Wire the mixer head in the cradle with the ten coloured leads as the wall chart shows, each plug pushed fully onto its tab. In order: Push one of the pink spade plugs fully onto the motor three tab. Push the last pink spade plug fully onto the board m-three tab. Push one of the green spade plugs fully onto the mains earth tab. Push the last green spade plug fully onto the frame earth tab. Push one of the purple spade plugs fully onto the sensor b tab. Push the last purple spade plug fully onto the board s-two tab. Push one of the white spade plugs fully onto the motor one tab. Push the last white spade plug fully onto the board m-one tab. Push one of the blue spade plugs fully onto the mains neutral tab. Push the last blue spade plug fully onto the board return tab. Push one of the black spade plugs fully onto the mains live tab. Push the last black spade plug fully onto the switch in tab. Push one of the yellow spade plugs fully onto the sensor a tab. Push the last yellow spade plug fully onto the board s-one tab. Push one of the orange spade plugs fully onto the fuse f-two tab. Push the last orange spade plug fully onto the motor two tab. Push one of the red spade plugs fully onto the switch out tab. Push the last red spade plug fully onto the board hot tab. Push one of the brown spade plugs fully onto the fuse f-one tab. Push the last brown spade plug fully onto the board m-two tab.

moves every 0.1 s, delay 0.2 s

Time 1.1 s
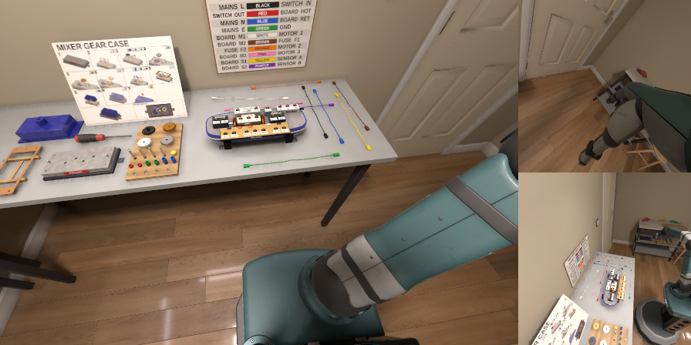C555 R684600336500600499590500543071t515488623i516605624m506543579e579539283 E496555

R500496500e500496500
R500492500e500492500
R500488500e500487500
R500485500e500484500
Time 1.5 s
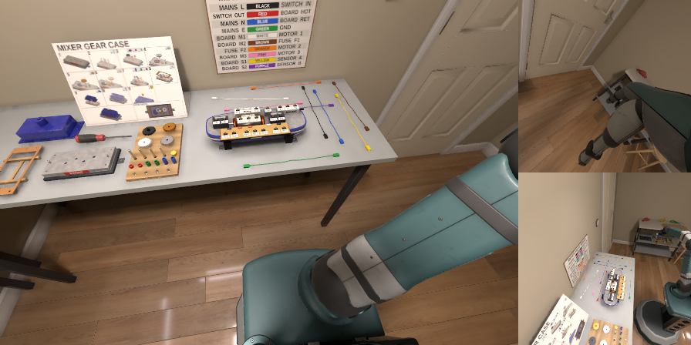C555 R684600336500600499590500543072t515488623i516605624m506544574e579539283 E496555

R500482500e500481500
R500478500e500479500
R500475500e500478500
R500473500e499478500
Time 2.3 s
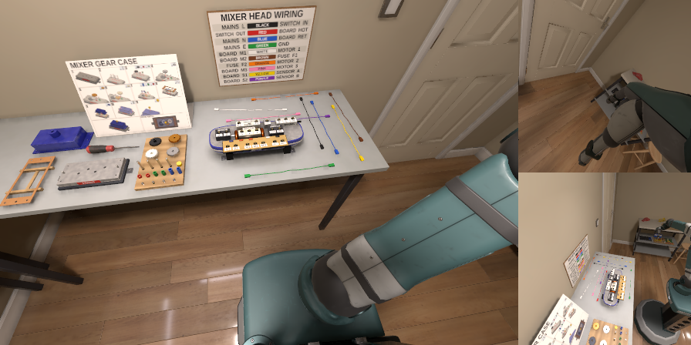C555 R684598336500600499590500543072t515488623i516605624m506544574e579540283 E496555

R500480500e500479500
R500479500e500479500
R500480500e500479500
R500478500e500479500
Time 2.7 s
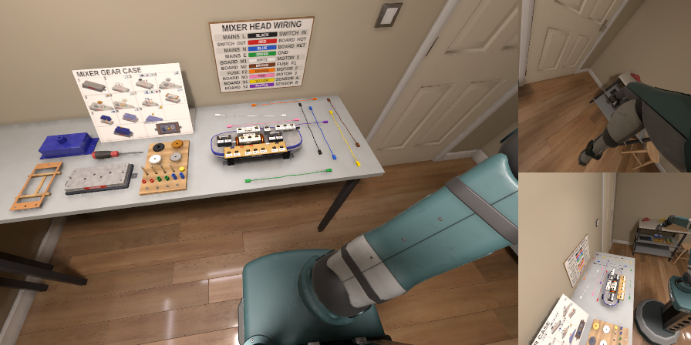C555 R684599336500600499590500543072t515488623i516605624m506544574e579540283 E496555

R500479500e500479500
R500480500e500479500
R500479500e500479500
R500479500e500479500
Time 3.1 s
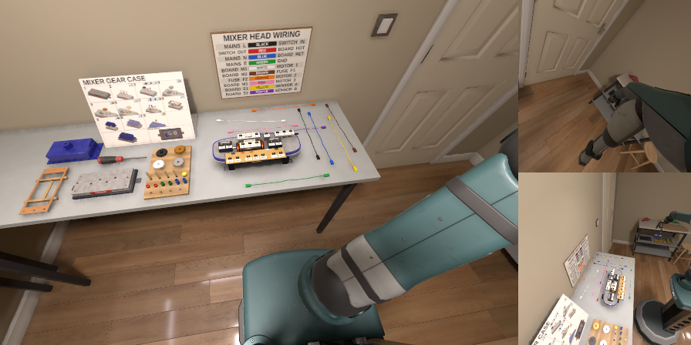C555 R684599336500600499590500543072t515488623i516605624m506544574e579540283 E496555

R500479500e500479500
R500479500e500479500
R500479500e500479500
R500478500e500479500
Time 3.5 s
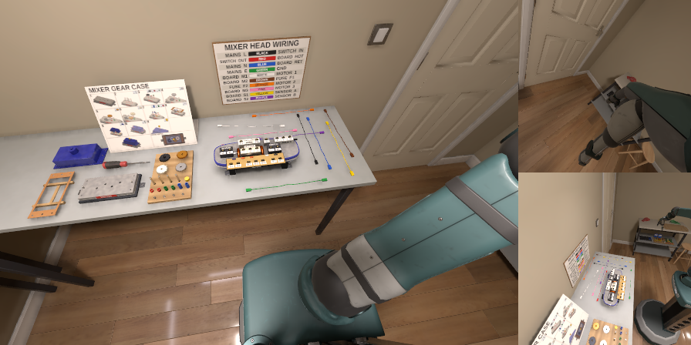C555 R684599336500600499590500543072t515488623i516605624m506544574e579540283 E496555

R500479500e500479500
R500479500e500479500
R500479500e500479500
R500479500e500479500
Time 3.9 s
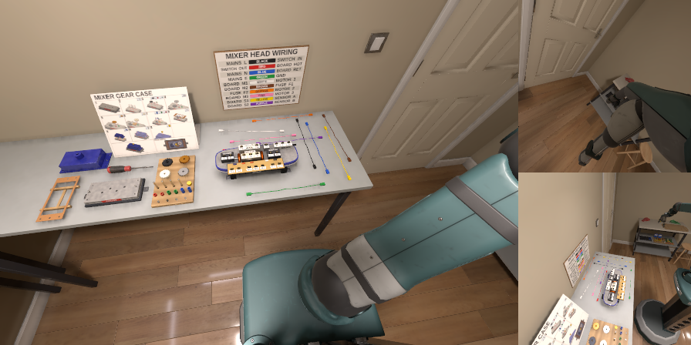C555 R684599336500600499590500543072t515488623i516605624m506544574e579540283 E496555

R499479500e500479500
R500480500e500479500
R500479500e500479500
R500479500e500479500
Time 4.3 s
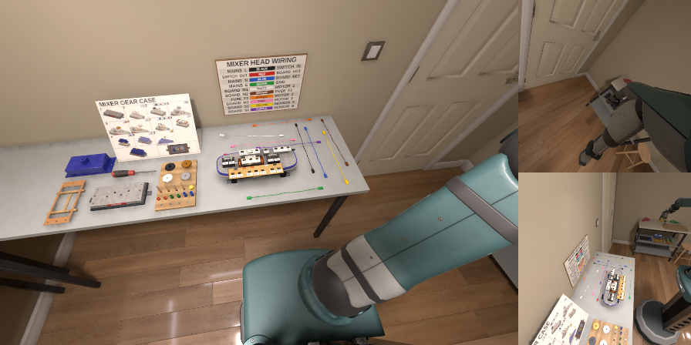C555 R684598336500600499590500543072t515488623i516605624m506544574e579540283 E496555

R500479500e500479500
R500480500e500479500
R500480500e500479500
R500480500e500479500
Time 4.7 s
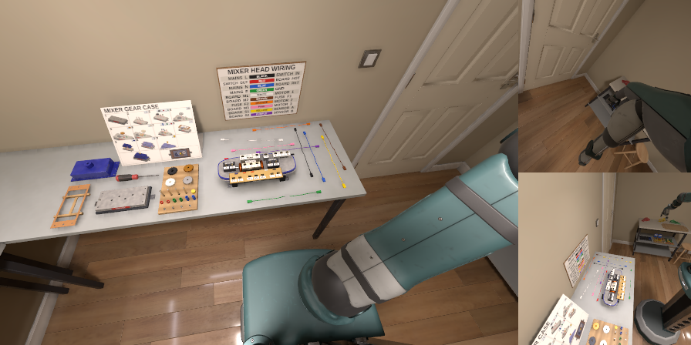C555 R684599336500600499590500543072t515488623i516605624m506544574e579540283 E496555

R500483500e500479500
R500487500e500481500
R500491500e500488500
R500495500e500495500
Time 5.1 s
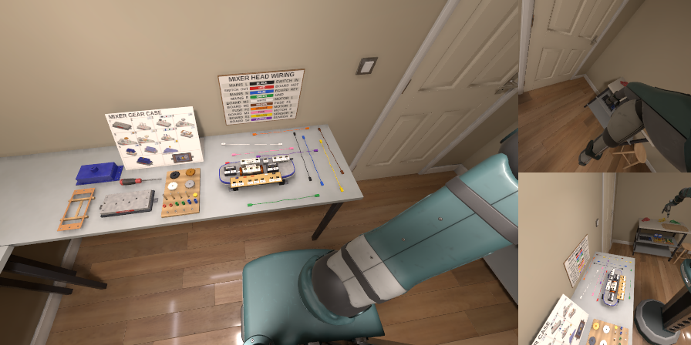C555 R684600336500600499590500543072t515488623i516605624m506544574e580539283 E496555

hold
hold
hold
R493501507500498500500t500510501i499490501
R485503516500496500500t500512501i499489501
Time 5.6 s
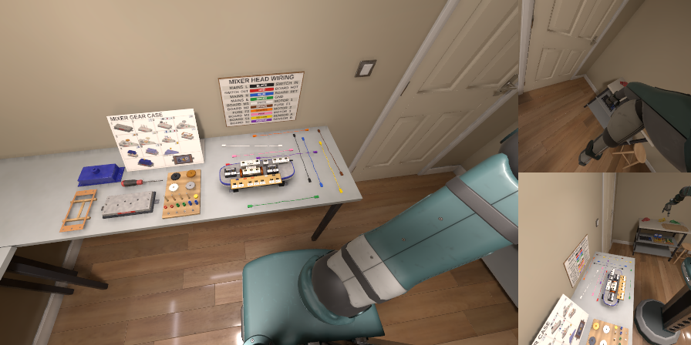C555 R684600336500600499590500543072t515488623i516605624m506544574e580539283 E496555

R476505526500493499500t500513501i500487501
R470507534500491499500t500510497i500487491
R465508539500490499500t500511490i500487486
R462509542500489499500t501513483i501489483
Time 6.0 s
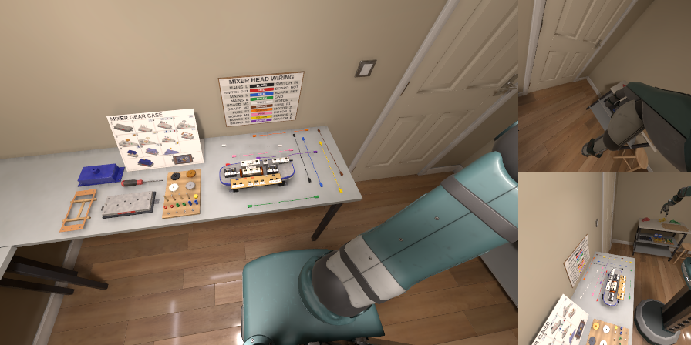C555 R678602342501600499588500548054t515499624i515594625m506544574e577538284 E496555

R461509544500488499500i501491490
R461510544500488499500t501511491i502490496
R460510544500489499500t500511496i501490499
R459510544501489499500t501510499i502488500
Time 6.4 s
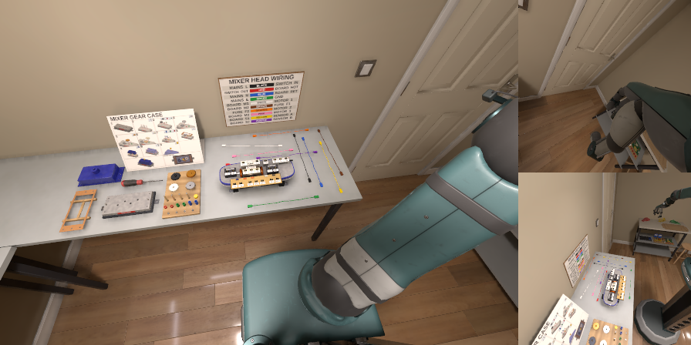C555 R663606359503600499579498562031t517514610i516577608m506544574e572536287 E496555

R457510542501488499500t501509499i501489500
R455510539500488499500t501506500i501495500
R453510536500488500500t500505500i500496500
R451510533501489499500t500506500
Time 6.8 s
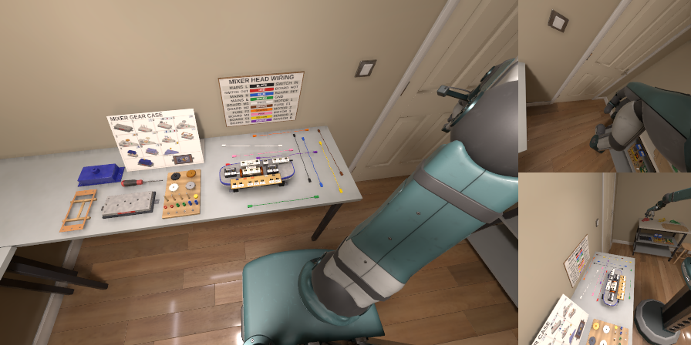C555 R647610376505600500567497574013t517526607i518564608m506544574e568536291 E496555

R449510530501489499500t500498499i501495498
R447509527501488499500t501507495i503488493m500500497
R446509525501488499500t500502500i500499500m500500501
R445509524501488500500t500502501i499503502m500500501
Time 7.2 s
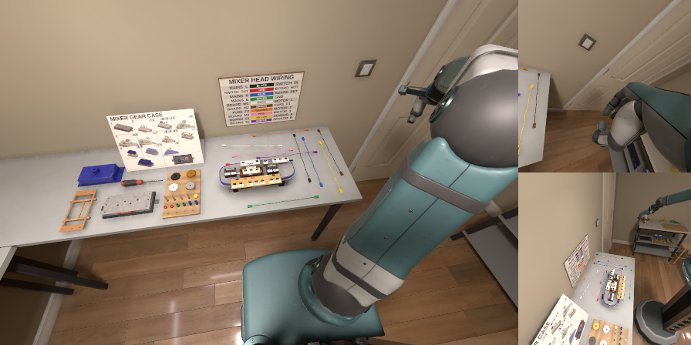C555 R624615391506600502551495586005t518531606i519558607m506543574e562536294 E496555

R446509523500488500500t500499501i498504502m500500501
R445510523500488500500t500500501i499503501
R444510522501488500500
R444510519501488499500
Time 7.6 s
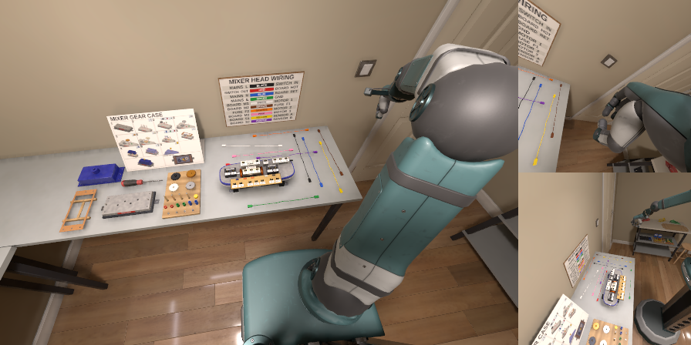C555 R605619400507600503537494593002t518534606i519558607m506543574e558536296 E496555

R443510516501488499500
R442510512501488500500
R441509509501488500500
R441510505501488500500
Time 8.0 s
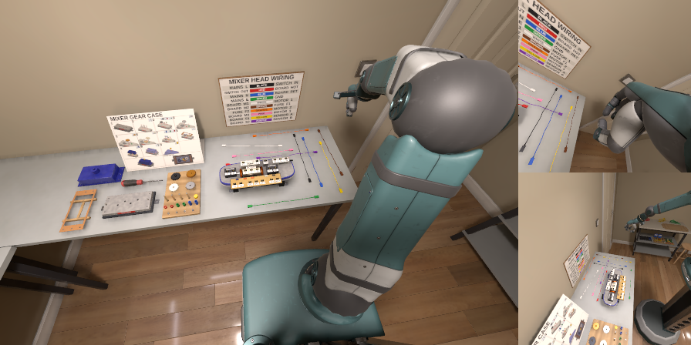C555 R582623408508600505520493598002t518534607i518559608m506544574e553536299 E496555

R441510501501488500500
R441510499501488500500
R440509498501488500500
R440510497501488500500
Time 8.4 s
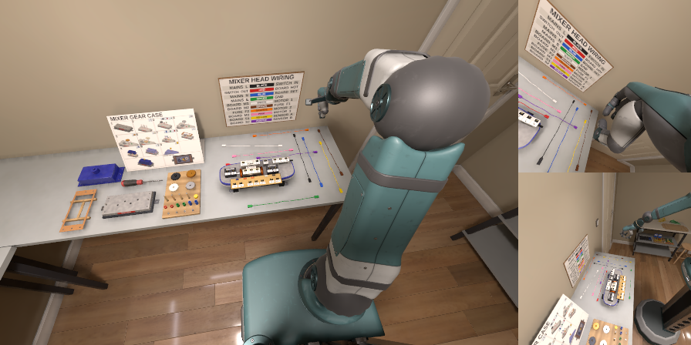C555 R558627410508599508502492600002t518534607i518559608m506544574e548536299 E496555

R441510495501488500500
R441510494501488500500
R441510492501487500500
R442511489501487500500
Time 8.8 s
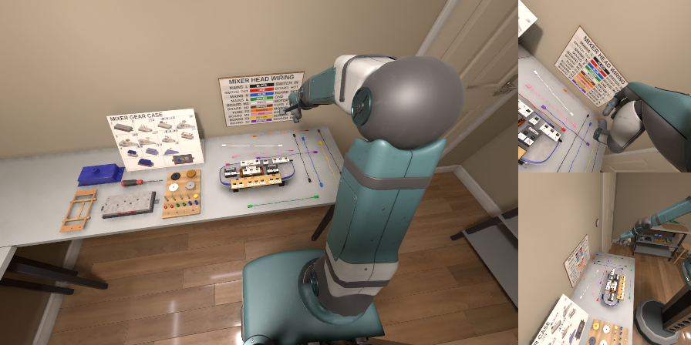C555 R534632409507599511485491598002t518534607i518559608m506544574e543536300 E496555

R443511484501488500500
R444510481501488500500
R445509478501488500500
R446510474501488500500
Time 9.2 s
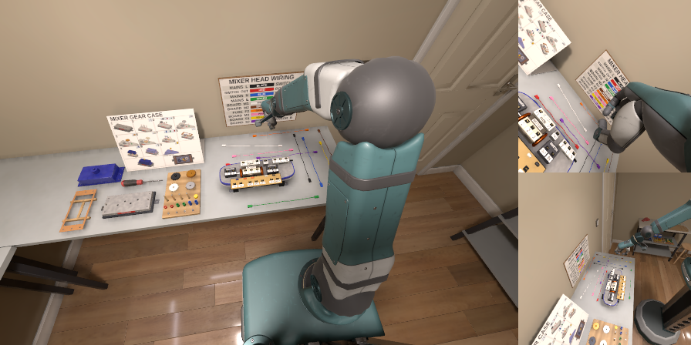C555 R507637403506599514465489593002t518534607i518559608m506544574e535537300 E496555

R447510472501487500500
R448510471501487500500
R448510471501488501500
R449511470501488501500
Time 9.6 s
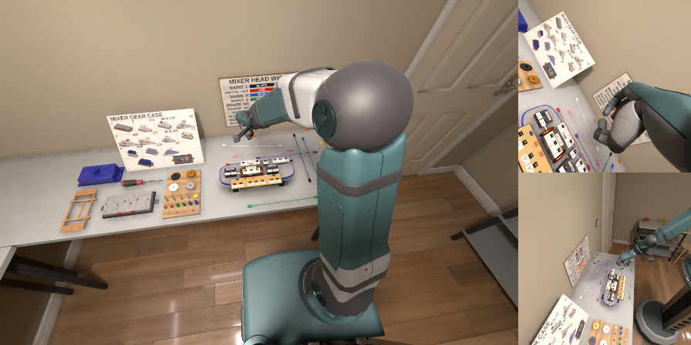C555 R488640394504599516450488586002t518534607i518559608m506544574e531537299 E496555

R450511468501487500500
R452511465501487500500
R454510462501488501500
R457510460501488501500
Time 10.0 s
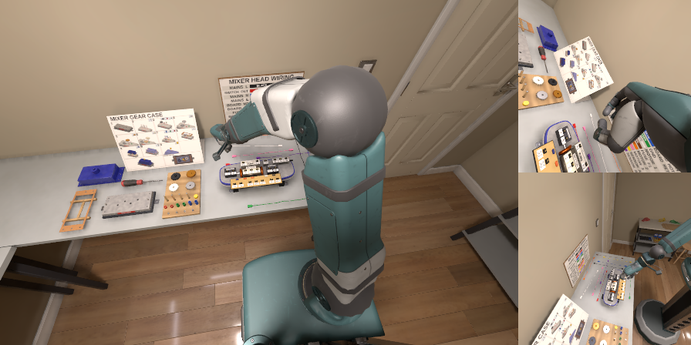C555 R467645382501598518435487575002t518534607i518559608m506544574e524538298 E496555

R459510457501487500500
R462511455501487500500
R464511453501487501500
R466511452501487501500
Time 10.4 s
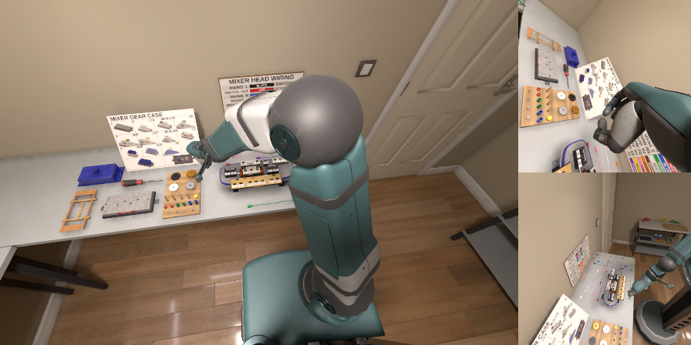C555 R449649366497598520422485561002t518534607i518559608m506544574e518539295 E496555

R466510451501487501500
R467510450500487501500
R469511449500487501500
R472511448501487501500
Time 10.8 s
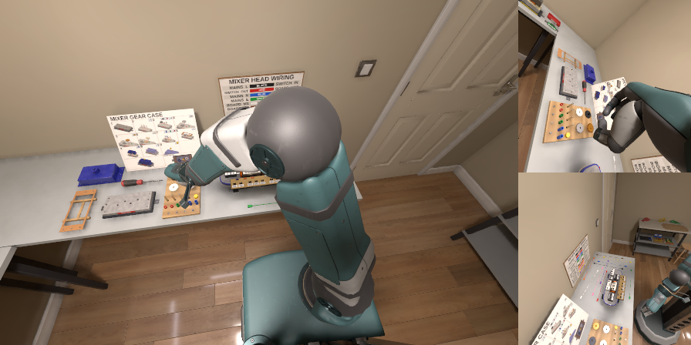C555 R433654344492597521411484543002t518534607i518559608m506544574e510540290 E496555

R475510447501487501500
R478511445501487501500
R482511444500487501500
R485511443500487501500
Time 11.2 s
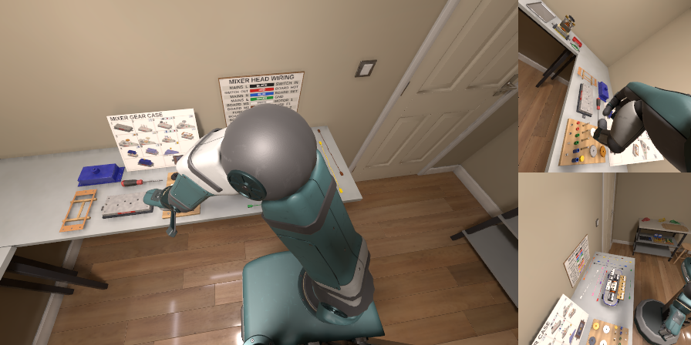C555 R423658326488597521405483527002t518534607i518559608m506544574e505541286 E496555

R488510442501487501500
R491511442501487501500
R492511442500487501500
R491510443500487501500
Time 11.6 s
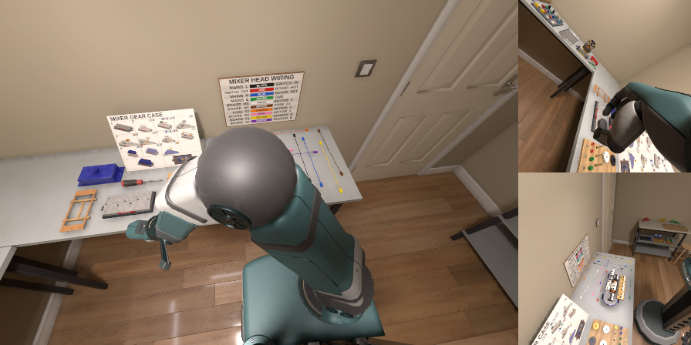C555 R416664299483596520402481506002t518534607i518559608m506544574e499543278 E496555

R492509447500488501500
R494508453500490501500
R495507461500491501500
R496506468500493500500
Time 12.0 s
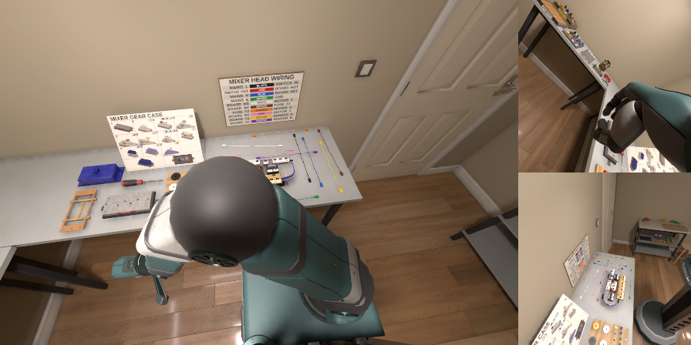C555 R413667280479596518402480490002t518534607i518559608m506544574e495545272 E496555

R497504476500495500500
R498503483500496500500
R499502490
hold
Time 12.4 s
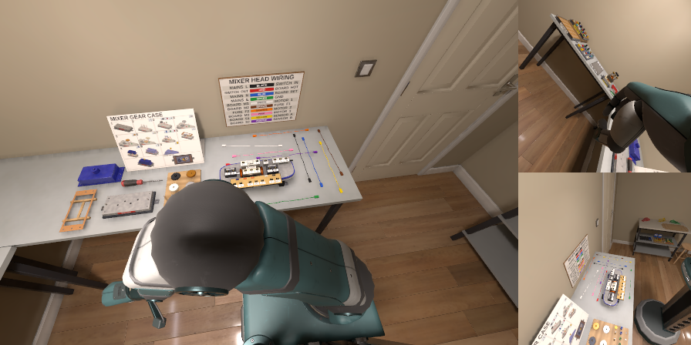C555 R411670266477596516404480480002t518534607i518559608m506544574e492547267 E496555

hold
hold
B504500496
B514500486
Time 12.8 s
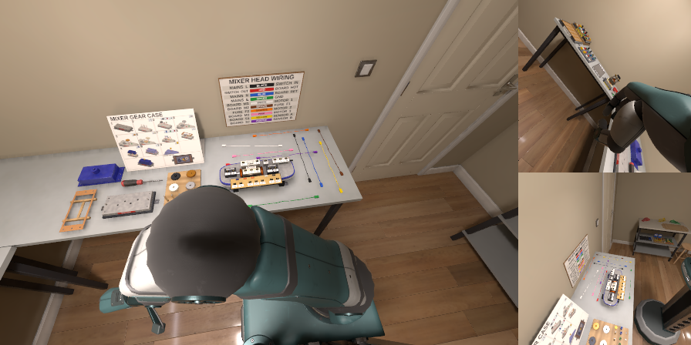C555 R411671264476596515405480478002t518534607i518559608m506544574e492547266 E496555

B529499470
R501500505 B543498456
B553497446
B558497442
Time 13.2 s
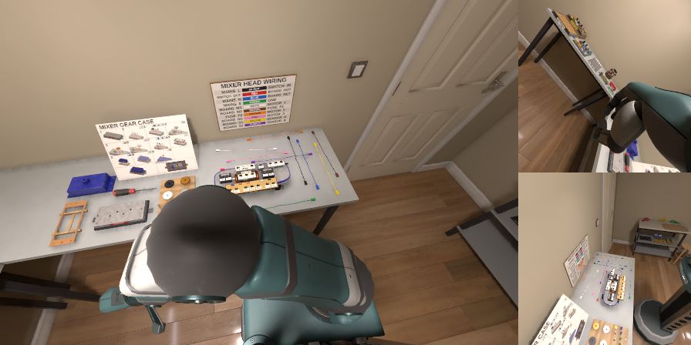C555 R411671264476596516405480478002t518534607i518559608m506544574e492547264 E496555

B559497442
B555497446
R500499500 B547498453
B534499465
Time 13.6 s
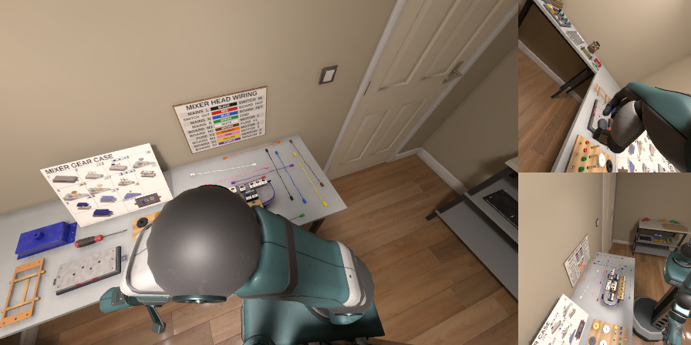C555 R411671264476596515404480478002t518534607i518559608m506544574e492547266 E496555

B519499480
R501500496 B506500491
B500500491
R500500499 B499500480
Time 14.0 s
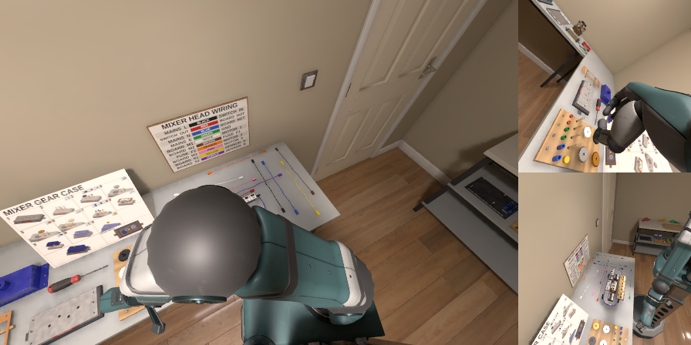C555 R411670263476596515405480478002t518534607i518559608m506544574e492547266 E496555

B500500466
R500500503 B500500456
B500500447
B500500439
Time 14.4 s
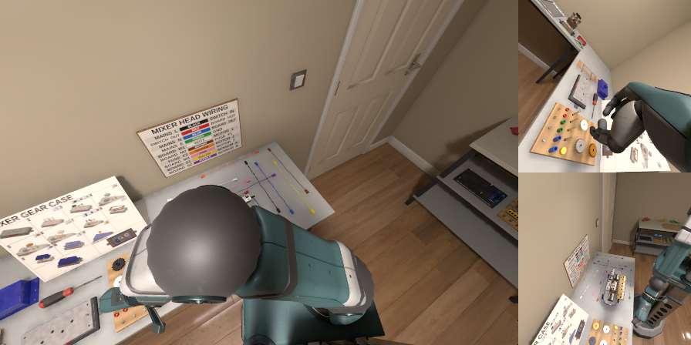C555 R411670264476596515404480478002t518534607i518559608m506544574e492547265 E496555

B500500431
R501500502 B500500426
B500500423
B500500421
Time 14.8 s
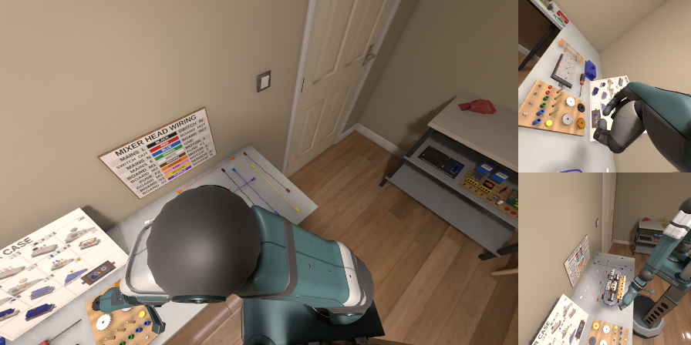C555 R411671264476596515404480478002t518534607i518559608m506544574e491547265 E496555

B500500420
B500500421
B500500425
B500500430
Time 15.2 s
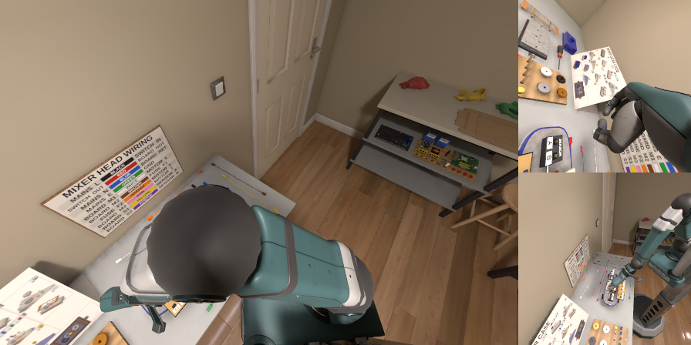C555 R411671264476596516404480478002t518534607i518559608m506544574e491547265 E496555

B500500437
B500500444
R500499500 B500500454
B500500464
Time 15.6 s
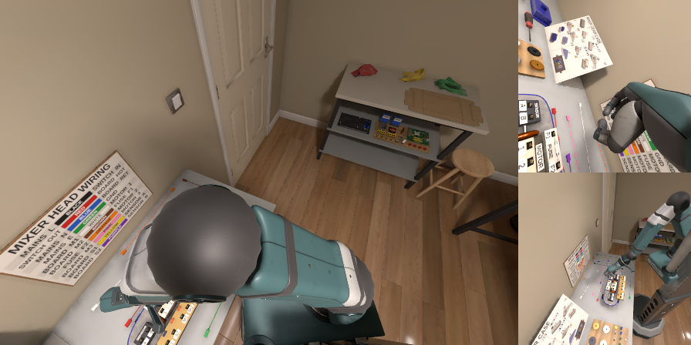C555 R411671264476596516404480478002t518534607i518559608m506544574e492547266 E496555

R500500499 B500500475
B500500486
R500500499
hold
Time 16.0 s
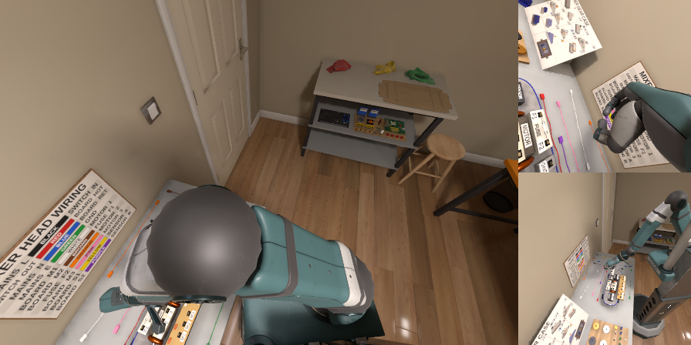C555 R411671264476596515404480478002t518534607i518559608m506544574e492547266 E496555

hold
hold
hold
E506500
E524501
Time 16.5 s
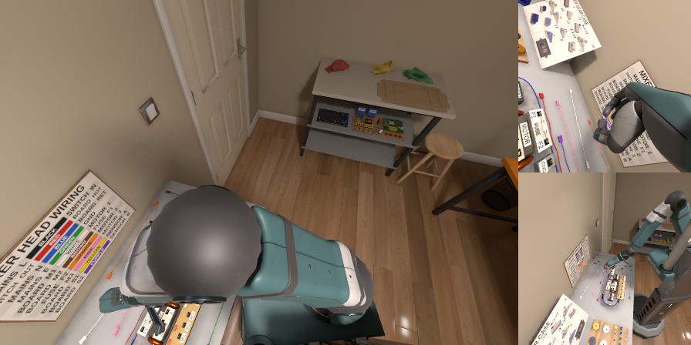C555 R411670264476596515405480478002t518534607i518559608m506544574e492547266 E496555

E552502
E584503
E614504
E638505
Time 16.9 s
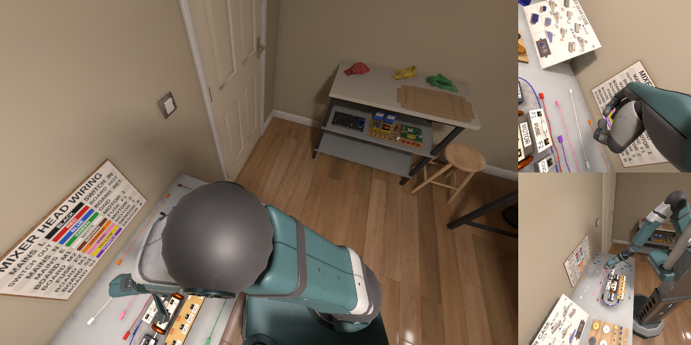C555 R415670275478596518403480490002t518534607i518559608m506544574e496547267 E503555

E654506
E661507
E659506
E648506
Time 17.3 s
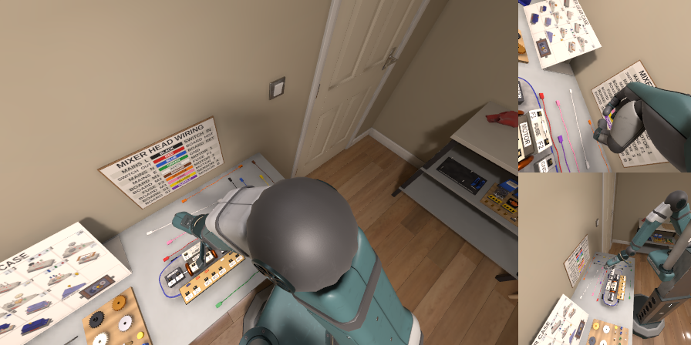C556 R452670317492596527413480545002t518534607i518559608m506544574e516547266 E536556

E628505
E601504
E569503
hold
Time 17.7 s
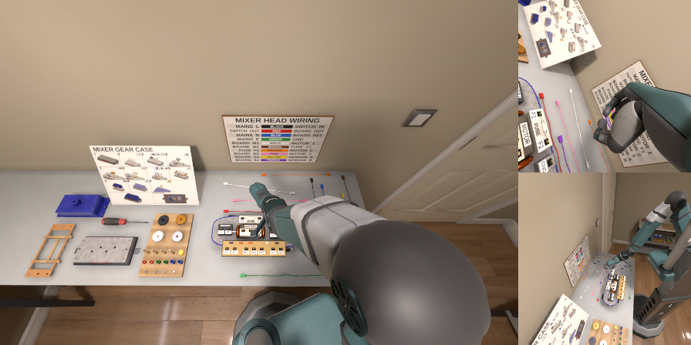C558 R510670332509596527456480587002t518534607i518559608m506544574e532546254 E572558

hold
hold
hold
hold
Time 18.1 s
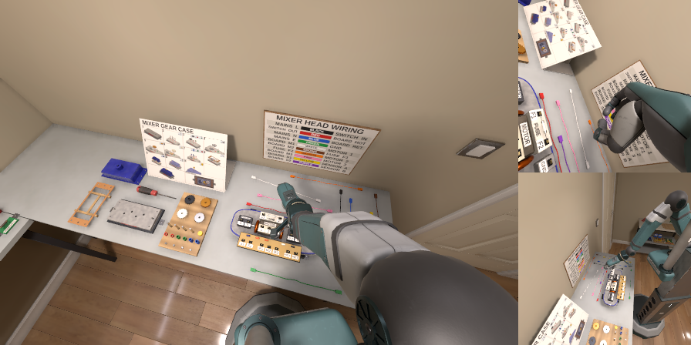C558 R528670329514596525472480594002t518534607i518559608m506544574e535546248 E582558

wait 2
R497504507499503504500
R494509515497507509500
R491514525495512513500
R488518532493515517500
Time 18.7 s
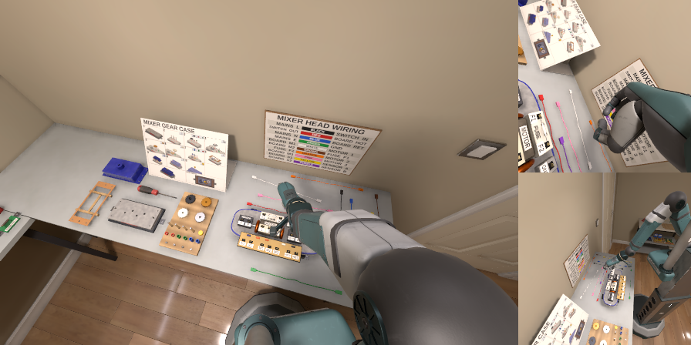C558 R527671331511597523476480595002t518534607i518559608m506544574e535547249 E582558

R486523537492518519500
R485528539492519520500
R486534538493518518500
R488540534494516515500
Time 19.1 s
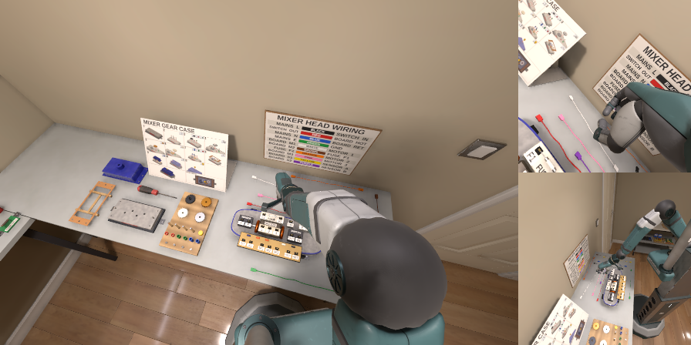C558 R521680344490599512503488599002t518534607i518559608m506544574e534556259 E582558

R490546526496511510500
R492548519498507506500
R495546512
R497542508
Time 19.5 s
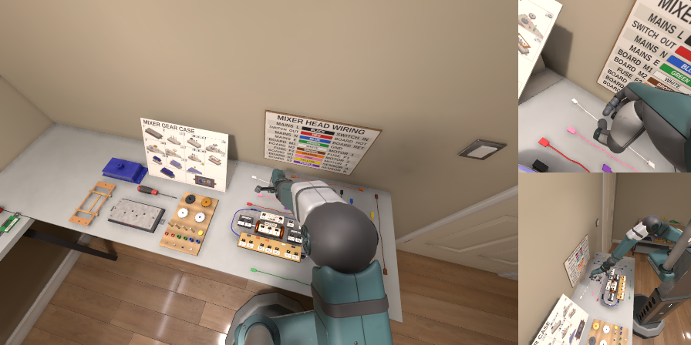C558 R515697357473596507524500597002t518534607i518559608m506544574e531575271 E582558

R498535506501500500500
R498528504
R499520503
R499514502
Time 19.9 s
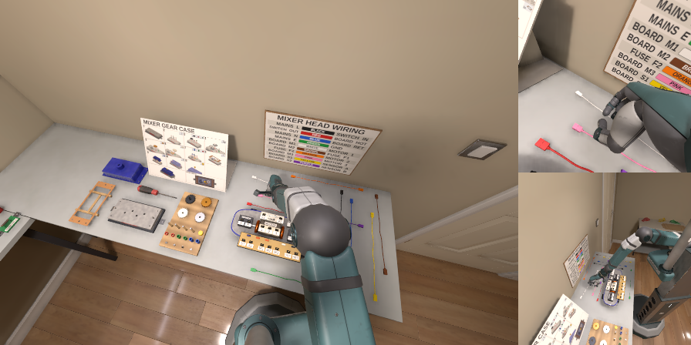C558 R513714361472596507526501597002t518534607i518559608m506544574e530591277 E582558

R500507501
hold
hold
hold
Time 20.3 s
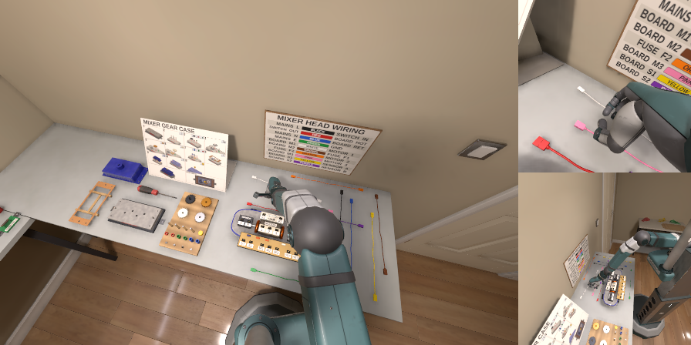C558 R513719362472596507526500597002t518534607i518559608m506544574e530598279 E582558

hold
R498507500500499500500
R495514500
R493520499500499500500
R493523500500499500500
R495523500
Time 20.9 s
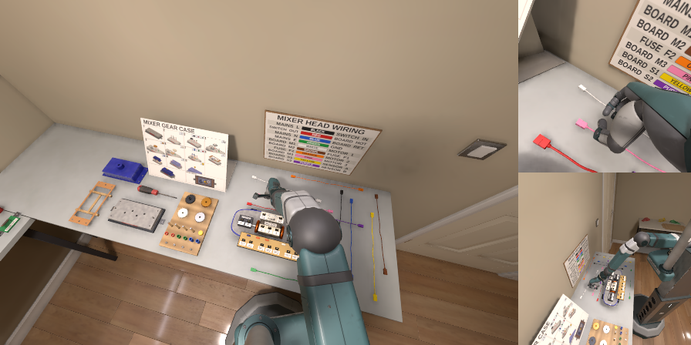C558 R512722362472596507525500597002t518534607i518559608m506544574e529600279 E582558

R497520500
R499515500
R500510500
R500505499
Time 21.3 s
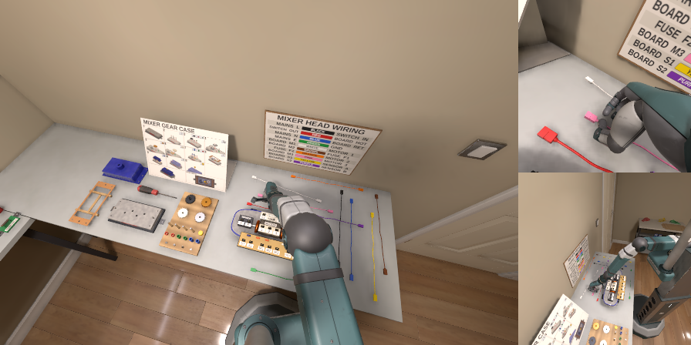C558 R510731362471596507524500597002t518534607i518559608m506544574e528609280 E582558

hold
hold
hold
hold
R498501500
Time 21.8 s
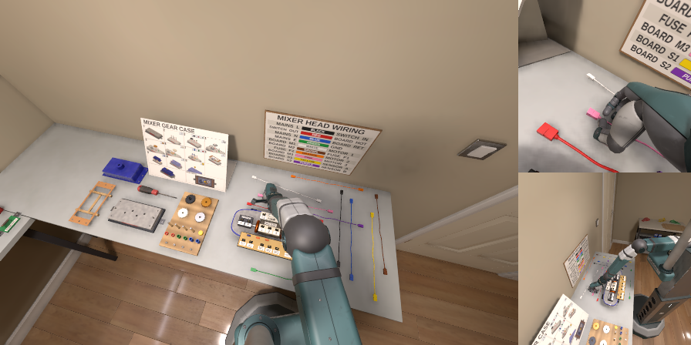C558 R510734362471596507524500597001t518535606i518559607m506544574e528612280 E582558

R497501501500499500500t499499501i500500501
R496501501
R496501500
hold
hold
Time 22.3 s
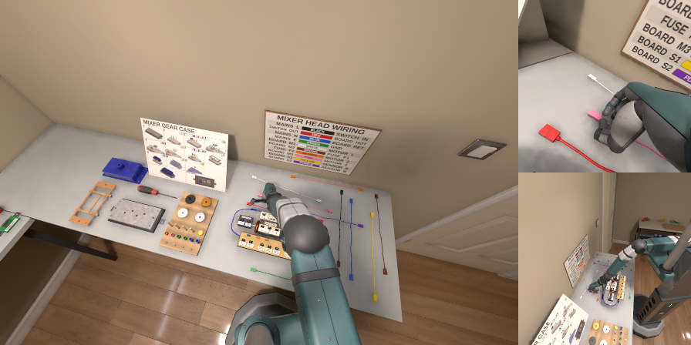C558 R509734362471596507523500597001t517535606i518559608m506544574e527612280 E582558

R500501499
R501501499t500504501i500495500
hold
R501502499i501495500
Rt500502500i501495500
Ri501495499
